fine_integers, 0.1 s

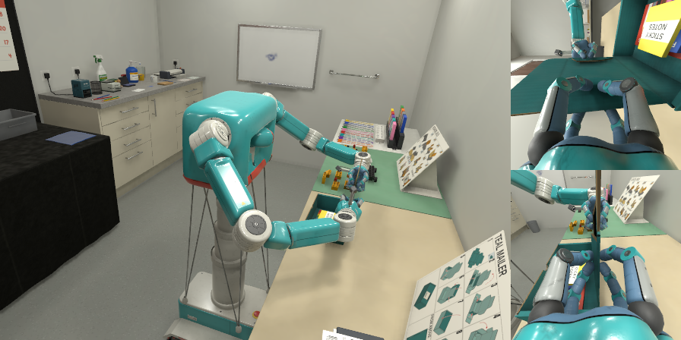R 493 -61 942, 4 99 -13, 68 -12 -72, 12, tips 0 -12 121, 15 0 119, 0 14 121, -11 0 120. L 501 90 941, -5 -99 -15, -72 14 -68, 10, tips 0 13 120, 15 0 119, 0 -11 119, -11 0 119. Base. Camera 474 -1134 1511, -28 87 -41, 94 33 5
49258,-6129,94207,-16274,-6067,-5942,1236,0,-1189,12088,1527,0,11914,0,1387,12064,-1079,0,11960,50103,9010,94091,7585,-18921,15987,1050,0,1282,11984,1491,0,11929,0,-1108,11929,-1079,0,11926,0,0,0

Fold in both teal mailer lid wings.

49218,-6204,94243,-16277,-6062,-5939,0,0,-953,11981,1310,0,11870,0,913,11869,-814,50,11823,50088,9043,94071,7591,-18926,15985,839,0,1033,11934,1486,200,11983,-100,-1109,11981,-881,200,11879,15,0,-1
